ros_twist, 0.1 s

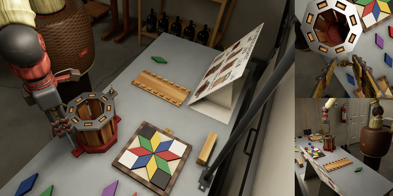R 517 -387 197, 1 0 -100, 90 -44 0, 48. Base. Camera 908 -548 719, -33 57 -75, 84 53 3

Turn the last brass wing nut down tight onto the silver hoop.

twist: {linear: {x: 0.002, y: -0.004, z: 0.002}, angular: {x: 0.00, y: -0.01, z: 1.93}}
gripper: {position: 0.048}
cmd_vel: {linear: {x: 0.000, y: 0.000}, angular: {z: 0.00}}
